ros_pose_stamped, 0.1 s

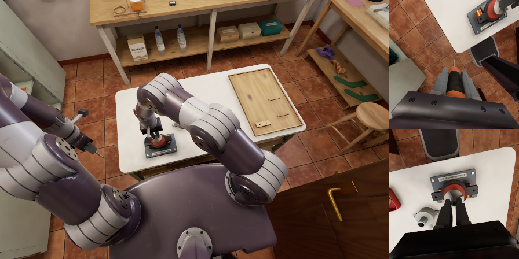R 425 90 154, -1 -1 -100, -1 100 -1, 14. L 350 335 310, 0 1 -100, -66 -75 -1, 30. Base. Head -13 63. Camera 6 -13 970, 44 -11 -89, -23 -97 0
right_pose: {position: {x: 0.4251, y: 0.0900, z: 0.1541}, orientation: {x: 0.004, y: -1.000, z: 0.006, w: 0.003}}
right_gripper: {position: 0.0138}
left_pose: {position: {x: 0.3497, y: 0.3346, z: 0.3100}, orientation: {x: -0.936, y: 0.352, z: 0.000, w: 0.003}}
left_gripper: {position: 0.0298}
base: {forward: 0.0000, left: 0.0000, turn_left: 0.000}
head: {pan: -0.235, tilt: 1.098}

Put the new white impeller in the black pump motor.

right_pose: {position: {x: 0.4270, y: 0.0892, z: 0.1430}, orientation: {x: 0.005, y: -1.000, z: 0.005, w: 0.002}}
right_gripper: {position: 0.0000}
left_pose: {position: {x: 0.3488, y: 0.3355, z: 0.3103}, orientation: {x: -0.936, y: 0.352, z: 0.000, w: 0.003}}
left_gripper: {position: 0.0000}
base: {forward: -0.0002, left: 0.0002, turn_left: 0.001}
